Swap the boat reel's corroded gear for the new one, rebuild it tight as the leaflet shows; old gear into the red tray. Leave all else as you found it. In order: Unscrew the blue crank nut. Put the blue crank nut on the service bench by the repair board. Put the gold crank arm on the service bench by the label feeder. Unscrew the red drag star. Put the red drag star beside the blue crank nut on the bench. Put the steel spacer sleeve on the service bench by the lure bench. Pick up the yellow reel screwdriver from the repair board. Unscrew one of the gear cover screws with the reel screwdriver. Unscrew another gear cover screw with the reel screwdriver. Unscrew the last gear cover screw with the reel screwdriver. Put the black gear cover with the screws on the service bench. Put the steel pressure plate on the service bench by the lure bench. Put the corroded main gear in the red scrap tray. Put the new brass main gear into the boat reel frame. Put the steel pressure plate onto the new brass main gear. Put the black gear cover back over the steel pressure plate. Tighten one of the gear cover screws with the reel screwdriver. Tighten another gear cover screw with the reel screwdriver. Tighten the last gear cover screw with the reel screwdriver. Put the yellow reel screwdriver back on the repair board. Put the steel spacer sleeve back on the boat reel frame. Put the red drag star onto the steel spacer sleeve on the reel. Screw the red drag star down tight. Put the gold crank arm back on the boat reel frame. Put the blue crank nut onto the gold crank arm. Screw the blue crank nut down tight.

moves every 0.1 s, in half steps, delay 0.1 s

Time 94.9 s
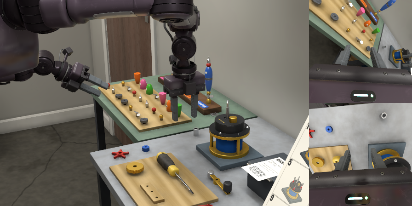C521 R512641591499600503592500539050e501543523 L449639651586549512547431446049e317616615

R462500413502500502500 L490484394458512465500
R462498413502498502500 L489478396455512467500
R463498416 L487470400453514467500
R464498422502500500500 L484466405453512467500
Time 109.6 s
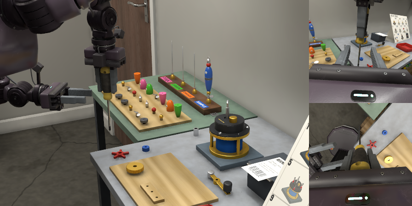C521 R460622608500600500585500448033e501523553 L443627612598499479479500402049e302607624

R550486483500600500500e506508450
R550486483498600498500
R550486485498602498500
R549486487500604500500
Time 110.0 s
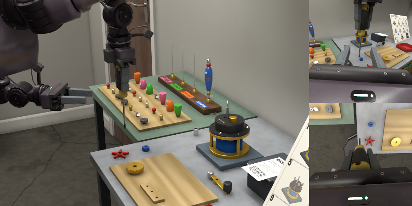C521 R472619604500600500525500403033e502525542 L443627611598499479479500402049e302607624

R550486485500604500500e500510457
R552488485500602500500e496506467
R552488485500602498500e496504467
R550486485500602498500e493496472
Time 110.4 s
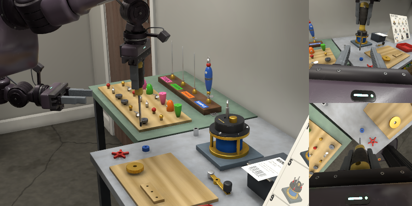C521 R484617601500600500449500414033e501528533 L444627611598499479479500402049e302607624

R550486485498602500500e495496475
R549486487500602500500e496504477
R549486487500604500500e498508479
R550486485500604500500e498508481
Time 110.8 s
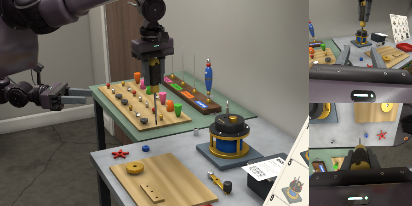C521 R494614599500600500406500466033e501528528 L443627611598499479479500402049e302607624

R550486485500604500500
R550486485498602498500
R550486485498602500500e495490493
R549486487500604500500e495488495
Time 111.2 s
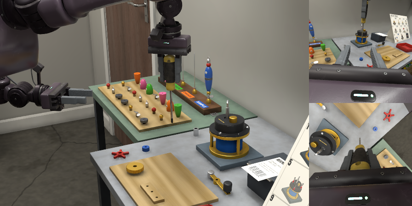C521 R507612595499600500414499552033e500529524 L444627611598499479479500402049e302607624

R551484487500604498500e497498493
R549486489500594498500e500502500
R549488497500580500500e504498513
R551492508500556500500
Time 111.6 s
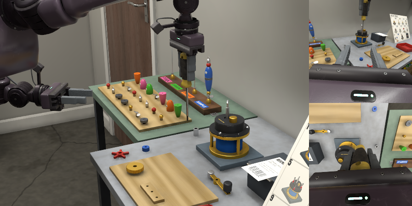C521 R517609593500600500462500593033e499529523 L444627611598499479479500402049e302607624

R553496520500530498500
R554496525500512498500
R555496519
R555500509
